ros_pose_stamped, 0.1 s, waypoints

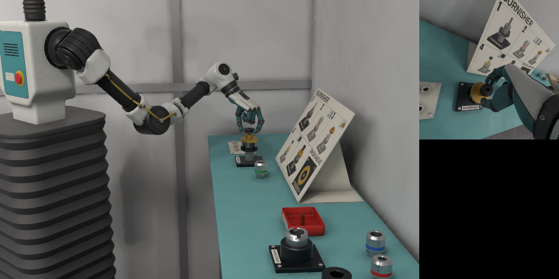R 546 -409 128, 0 0 -100, 29 -96 0, 39, tips 15 20 124, 24 74 125, 6 74 125, -10 40 64, -22 41 56. Base. Camera -884 -1444 578, 73 63 -27, 65 -76 -2
pose: {position: {x: 0.5459, y: -0.4086, z: 0.1282}, orientation: {x: -0.989, y: -0.146, z: 0.002, w: 0.002}}
gripper: {position: 0.0387}
thumb: {thumb_x: 0.0149, thumb_y: 0.0200, thumb_z: 0.1242}
index: {index_x: 0.0238, index_y: 0.0737, index_z: 0.1254}
middle: {middle_x: 0.0063, middle_y: 0.0736, middle_z: 0.1251}
ring: {ring_x: -0.0101, ring_y: 0.0402, ring_z: 0.0638}
little: {little_x: -0.0223, little_y: 0.0407, little_z: 0.0559}
base: {forward: 0.0000, left: 0.0000, turn_left: 0.000}

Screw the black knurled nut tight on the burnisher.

pose: {position: {x: 0.5461, y: -0.4091, z: 0.1284}, orientation: {x: -0.833, y: -0.553, z: 0.000, w: -0.002}}
gripper: {position: 0.0382}
thumb: {thumb_x: 0.0150, thumb_y: 0.0198, thumb_z: 0.1242}
index: {index_x: 0.0238, index_y: 0.0728, index_z: 0.1254}
middle: {middle_x: 0.0063, middle_y: 0.0728, middle_z: 0.1251}
ring: {ring_x: -0.0101, ring_y: 0.0402, ring_z: 0.0656}
little: {little_x: -0.0223, little_y: 0.0407, little_z: 0.0574}
base: {forward: 0.0000, left: 0.0000, turn_left: 0.001}
